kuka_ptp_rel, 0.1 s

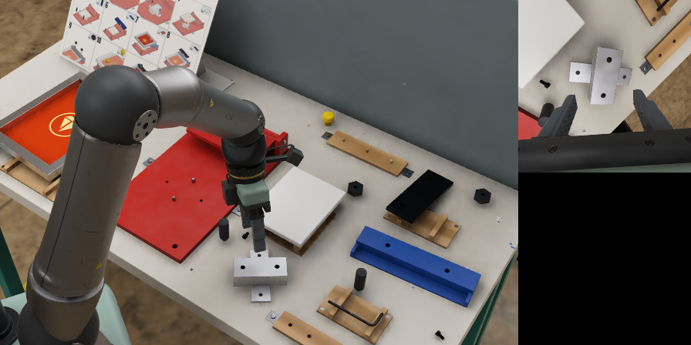R joints -5 17 25 121 -25 56 53, 404 129 103, -2 -28 -96, -11 -95 28, 71. Torso joints 498. Base. Camera 77 -659 1121, 28 65 -71, 92 -39 0

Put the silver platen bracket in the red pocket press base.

PTP_REL {A1 2.43, A2 0.29, A3 -0.44, A4 1.87, A5 3.06, A6 -4.93, A7 -0.90}
